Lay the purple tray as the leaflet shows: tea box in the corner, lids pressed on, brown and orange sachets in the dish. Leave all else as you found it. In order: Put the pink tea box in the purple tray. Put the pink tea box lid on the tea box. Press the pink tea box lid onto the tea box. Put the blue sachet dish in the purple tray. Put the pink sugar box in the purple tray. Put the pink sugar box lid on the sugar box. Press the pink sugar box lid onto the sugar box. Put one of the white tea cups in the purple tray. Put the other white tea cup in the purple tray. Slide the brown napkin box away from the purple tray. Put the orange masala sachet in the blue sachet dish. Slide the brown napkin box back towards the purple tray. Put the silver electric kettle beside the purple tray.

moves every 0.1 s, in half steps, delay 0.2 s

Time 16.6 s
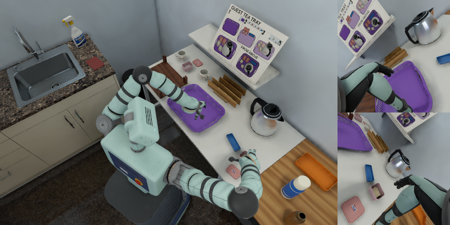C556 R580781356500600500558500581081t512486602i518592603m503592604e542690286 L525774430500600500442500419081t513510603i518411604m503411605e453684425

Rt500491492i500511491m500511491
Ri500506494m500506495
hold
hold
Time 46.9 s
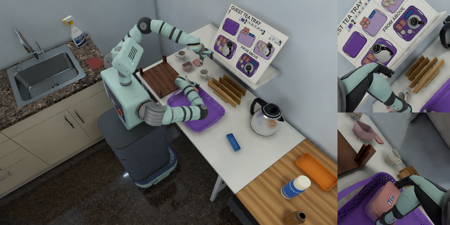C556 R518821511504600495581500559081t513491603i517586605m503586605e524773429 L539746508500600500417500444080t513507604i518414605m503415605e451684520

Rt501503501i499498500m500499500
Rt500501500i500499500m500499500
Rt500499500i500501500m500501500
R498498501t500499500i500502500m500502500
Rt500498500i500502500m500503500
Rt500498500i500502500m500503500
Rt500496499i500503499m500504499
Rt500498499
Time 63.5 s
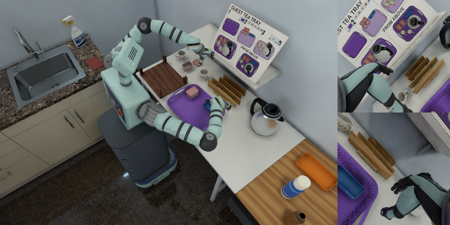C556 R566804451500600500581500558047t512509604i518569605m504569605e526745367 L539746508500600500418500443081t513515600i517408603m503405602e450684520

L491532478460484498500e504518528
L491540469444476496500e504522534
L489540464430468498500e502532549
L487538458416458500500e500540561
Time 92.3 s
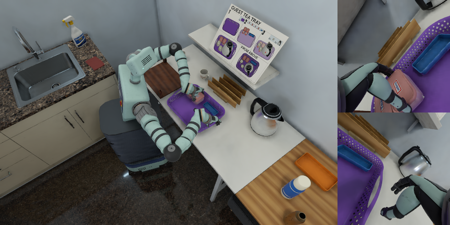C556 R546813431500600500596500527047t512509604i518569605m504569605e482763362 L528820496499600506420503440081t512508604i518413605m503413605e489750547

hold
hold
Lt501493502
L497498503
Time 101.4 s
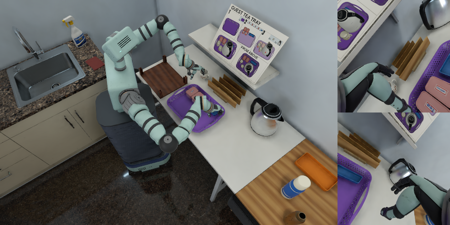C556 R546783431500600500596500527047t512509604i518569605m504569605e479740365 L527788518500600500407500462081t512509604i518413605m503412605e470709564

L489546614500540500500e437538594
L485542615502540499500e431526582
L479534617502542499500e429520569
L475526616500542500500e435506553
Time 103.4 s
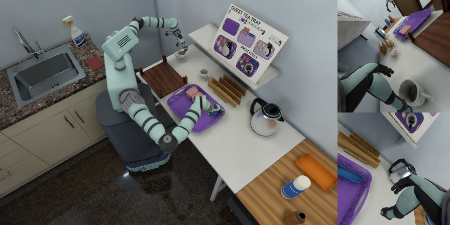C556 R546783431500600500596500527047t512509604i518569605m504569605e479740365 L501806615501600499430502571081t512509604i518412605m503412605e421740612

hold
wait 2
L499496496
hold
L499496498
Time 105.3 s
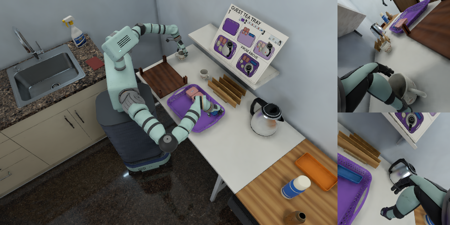C556 R546783431500600500596500527047t512509604i518569605m504569605e479740365 L502820615500600500430500571081t512509604i518412605m503412605e423752611

L499496498501500502500t500499501i500505501m500503500
Lt500493501i500511501m500508500
Lt500489501i500513500m500512500
Lt500489501i500511500m500512500
Lt501494501i500500499m500507500
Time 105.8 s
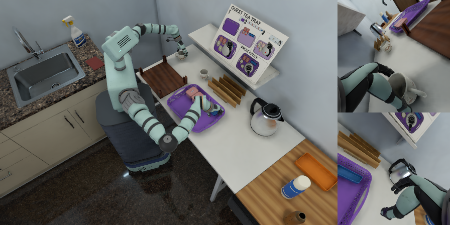C556 R546783431500600500596500527047t512509604i518569605m504569605e479740365 L502820615499600500430499571079t512508604i518418606m503415605e423752610

Lt501500501i500502501m500498500
L498496499t500496501i500505501m500499500
Lt499492502i500507501m500501500
L498494499t500490501
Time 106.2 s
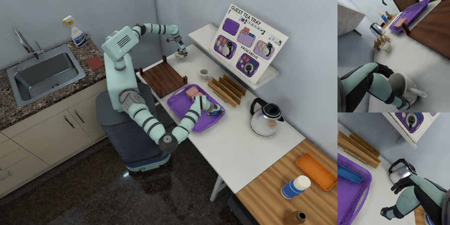C556 R546783431500600500596500527047t512509604i518569605m504569605e479740365 L502820615499600500430499571064t513501605i518424605m503424605e423752610

L498480499t501489501i499508500m500503500
L499462496
L502444487500496500500i499509500m500503500
L505432469500494500500
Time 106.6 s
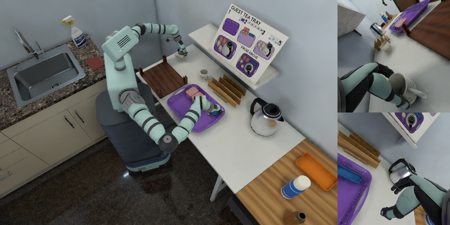C556 R546783431500600500596500527047t512509604i518569605m504569605e479740365 L502819615499600500430499571062t512499606i518425606m503424605e423751611

L515434433500488500500
L522444401500480500500
L526448386499476498500
L529448381499476498500
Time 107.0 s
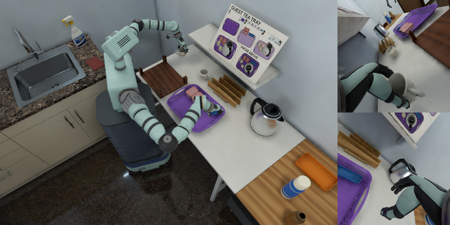C556 R546783431500600500596500527047t512509604i518569605m504569605e479740364 L504806607499600501426499567061t513499606i517425606m503425606e419743612

L528448379498476501500e535466492
L526452379498476501500e546466486
L524456378498474499500e553478482
L518460373498474499500
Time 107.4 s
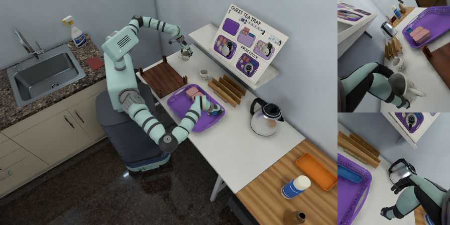C556 R546783431500600500596500527047t512509604i518569605m504569605e479740365 L510796582499600501415499553061t513499606i517425606m503425606e423735612

L511472371500474500500
L507478372500474500500
L502484370498474499500
L498492369498474499500
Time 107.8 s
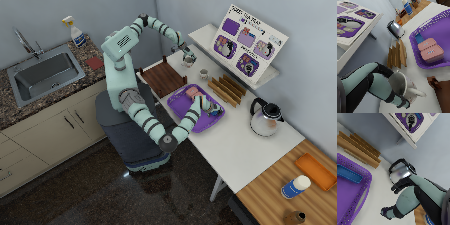C556 R546783431500600500596500527047t512509604i518569605m504569605e479740365 L514788554499600501407499536061t513499606i517425606m503425606e436731607

L494494370498476499500
L492496369498476499500
L488502372498474501500
L481512374500472500500
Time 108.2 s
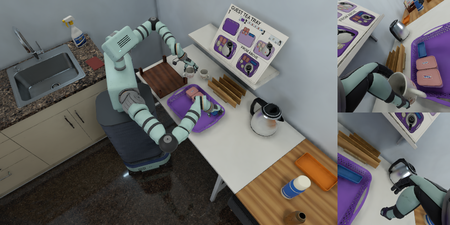C556 R546783431500600500596500527047t512509604i518569605m504569605e479740365 L515787525500600501402500517061t513499606i517425606m503425606e455732594

L465528383500472500500
L452544395498472499500
L441558415498474499500
L438562439498476501500
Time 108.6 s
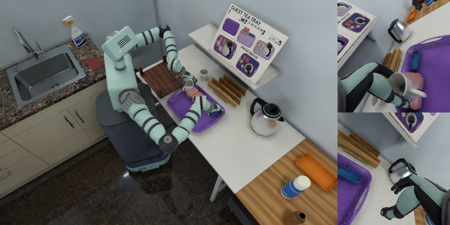C556 R546783431500600500596500527047t512509604i518569605m504569605e479740365 L511790497499600501400499497061t513499606i517425606m503425606e473732569

L449548463498484501500
L468530483500490500500
L484512494
hold
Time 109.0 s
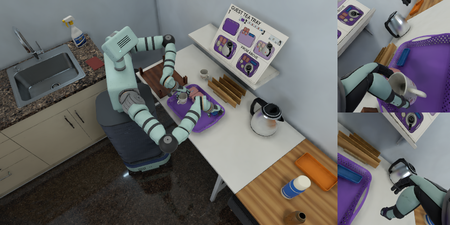C556 R546783431500600500596500527047t512509604i518569605m504569605e479740365 L499803483500600500402500480061t513499606i517425606m503425606e479737549

L498496501
hold
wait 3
L497496503t499491500
hold
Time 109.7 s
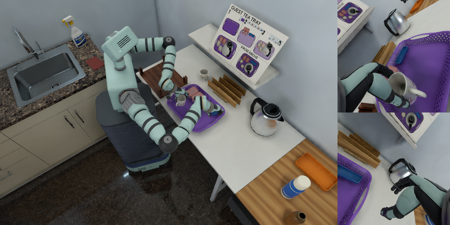C556 R546783431500600500596500527047t512509604i518569605m504569605e479740365 L497805482500600501402500478061t513499606i517425606m503425606e479738547

L497498503
Lt500491500i500510499m500504499
hold
Lt501489501
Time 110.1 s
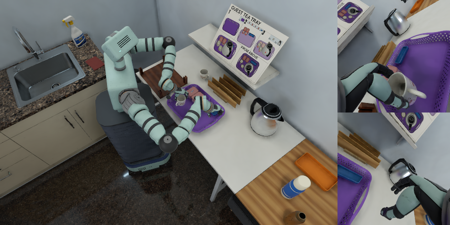C556 R546783431500600500596500527047t512509604i518569605m504569605e479740365 L497806482500600500402500478061t512499605i517426606m503425606e479738547

L497500503499498498500
L497510505500498494500
L497524505502500491500
L497540505502500493500
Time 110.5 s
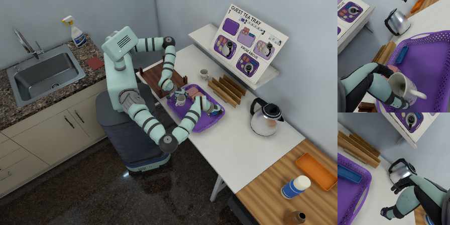C556 R546783431500600500596500527047t512509604i518569605m504569605e479740365 L497806482501600500403501477060t512500605i518427605m503426605e479738547

L497544503
L496536501
L498524501
L498516501t502488500m500502500
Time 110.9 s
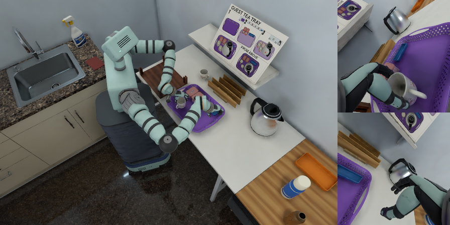C556 R546783431500600500596500527047t512509604i518569605m504569605e479740365 L497815483505600502403505477060t512500605i518427605m503426605e479744546

L499508502e501504496
L497502503
hold
hold
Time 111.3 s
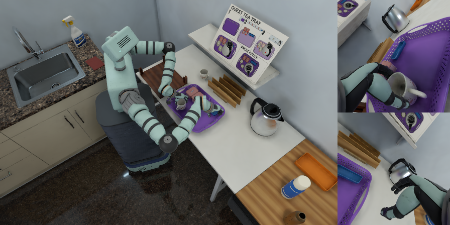C556 R546783431500600500596500527047t512509604i518569605m504569605e479740365 L497819483505600502403505477060t513499605i518427605m503426605e478747545

hold
Lt500494501i500504500m500501500
Lt500500501i500501500m500501500
Lt500501500i500499500m500499500
Lt500501500i500498500m500498500
Lt500501500i500498500m500497500
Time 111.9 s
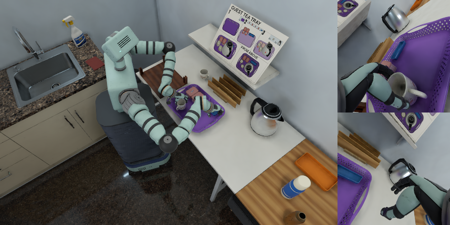C556 R546783431500600500596500527047t512509604i518569605m504569605e479740365 L497819483505600501403505477062t513501605i518426605m503426605e478747545

Lt500502500i500497500m500497500
Lt500506499i500491500m500491500
L498498501t500504499
Lt500502500
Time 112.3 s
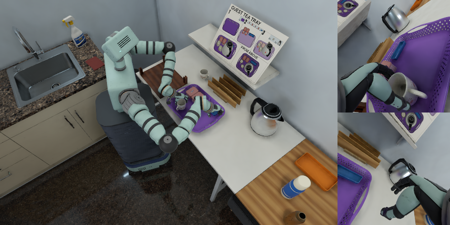C556 R546783431500600500596500527047t512509604i518569605m504569605e479740365 L497819483505600501403505477068t513503605i518423605m503422605e478747545

hold
L496488501
L496474501
L502456506500498500500
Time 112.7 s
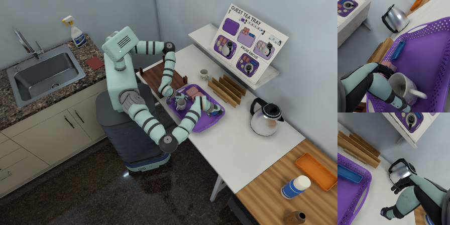C556 R546783431500600500596500527047t512509604i518569605m504569605e479740365 L497819483505600502403505477078t513506605i518415605m503415605e478747545

L507438515
L520442538500494500500
L539464568500488500500
L554484590499482502500
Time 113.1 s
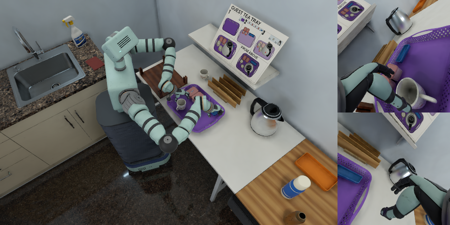C556 R546783431500600500596500527047t512509604i518569605m504569605e479740365 L499809485505600501403505476078t513506605i518415605m503415605e479740547

L562494602499480502500
L566496608500480500500
L564496608500480500500
L564494608501480502500
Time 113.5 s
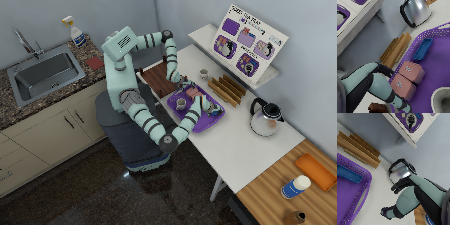C556 R546783431500600500596500527047t512509604i518569605m504569605e479740365 L512806505503600501407503463078t513506605i518415605m503415605e475737563

L565494606501482502500
L565494606498482501500
L565496610498480501500
L563496604500480500500
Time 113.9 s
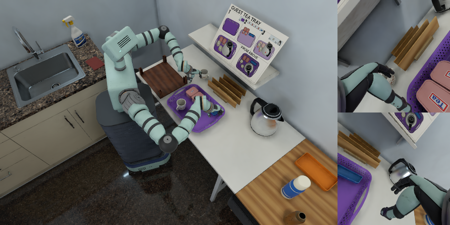C556 R546783431500600500596500527047t512509604i518569605m504569605e479740364 L527805528501600501413501450078t513506605i518415605m503415605e469737576

L558496595500482500500
L544496577500486500500
L530496551499490498500
L516496526499494498500
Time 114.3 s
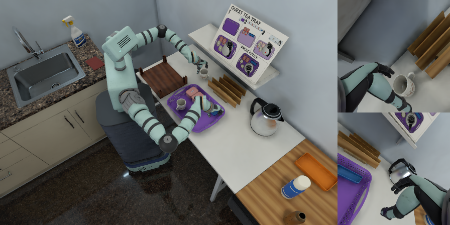C556 R546783431500600500596500527047t512509604i518569605m504569605e479740364 L540805551499600500421499438078t513506605i518415605m503415605e466738581

L503498510
hold
hold
hold
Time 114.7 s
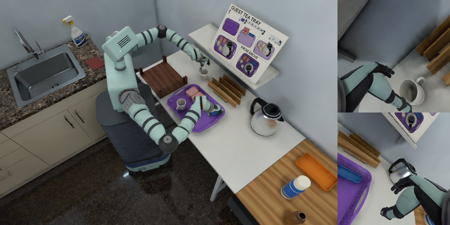C556 R546783431500600500596500527047t512509604i518569605m504569605e479740364 L544805556500600500424499435078t513506605i518415605m503415605e466739582

L498496501
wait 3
L498510501t500503499i500497499m500497500
L499524502e504510493
L499538504
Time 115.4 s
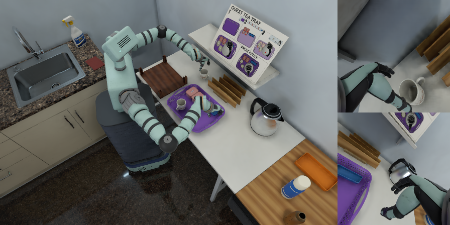C556 R546783431500600500596500527047t512509604i518569605m504569605e479740364 L544805556500600500424500436078t513506605i518415605m503415605e466739582

L499548504i500499500
L499542502501498498500
L498532501
L499522502500500500500
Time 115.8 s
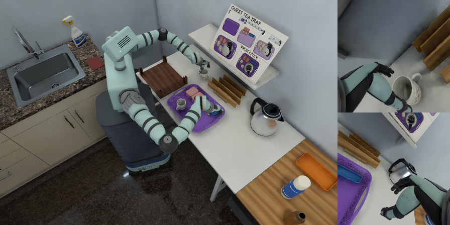C556 R546783431500600500596500527047t512509604i518569605m504569605e479740364 L544815556500600500424500435081t513509604i518412604m503412605e467743580

L496518501
hold
L498500501
hold
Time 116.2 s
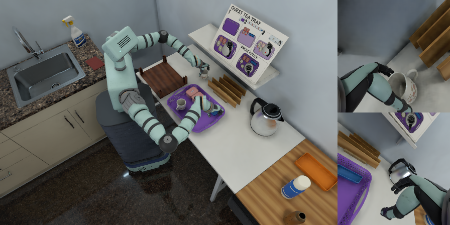C556 R546783431500600500596500527047t512509604i518569605m504569605e479740364 L544820556500600500424500435081t513509604i518412604m503412605e467747578

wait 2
Lt500491501i500509501m500506500
Lt500486501i500514501m500512500
Lt500486500i500514500m500513500
Lt500490500i500510500m500512500
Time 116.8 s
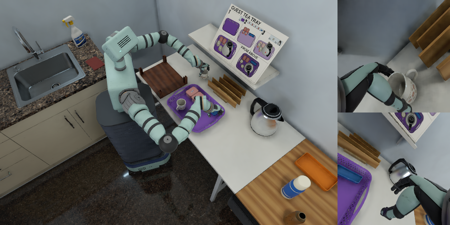C556 R546783431500600500596500527047t512509604i518569605m504569605e479740364 L544820556500600500424500435075t513504605i518417605m503416605e467748578

Lt500499500i499500500m500499500
Lt500493501i499502501m500498500
Lt501486501i499506501m500499500
Lt501488501m501502500
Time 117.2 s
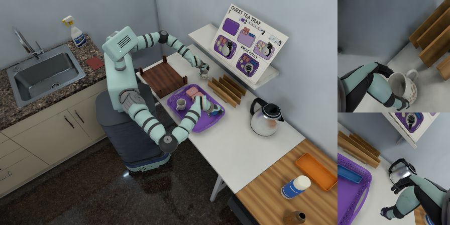C556 R546783431500600500596500527047t512509604i518569605m504569605e479740364 L544820556500600500424500435062t513499604i518424605m503424605e467748578

L496488501t501488500i500511500m501506500
L496474501
L496456499m500505500
L491440492500504500500t500487500i500509500
